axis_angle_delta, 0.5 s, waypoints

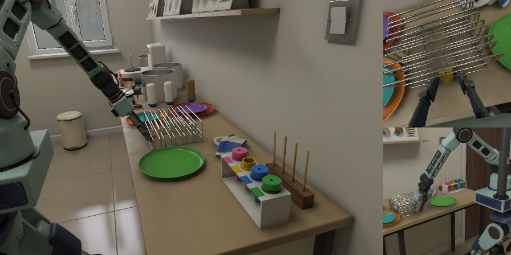R 401 415 30, 50 0 -87, -2 -100 -1, 52. Base. Camera 284 -669 466, 26 89 -37, 95 -30 -5

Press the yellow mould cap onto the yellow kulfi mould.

position: 0.1 0.0 0.0; rotation: 0.96 -0.28 0.08 0.1; gripper: 1.2
base: 0.0 0.0 0.0
